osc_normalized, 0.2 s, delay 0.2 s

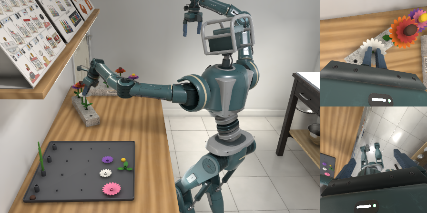R 395 -132 485, 0 0 -100, 0 -100 0, 110. L 650 466 159, 38 23 -90, 51 -86 0, 13. Base. Camera -841 1236 899, 66 -61 -45, -66 -75 4

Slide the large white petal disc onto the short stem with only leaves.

[0.000, 0.000, 0.000, 0.000, 0.000, 0.000, -1.00, 0.002, 0.000, -0.011, 0.000, 0.000, 0.000, 0.99, 0.000, 0.000, 0.000]
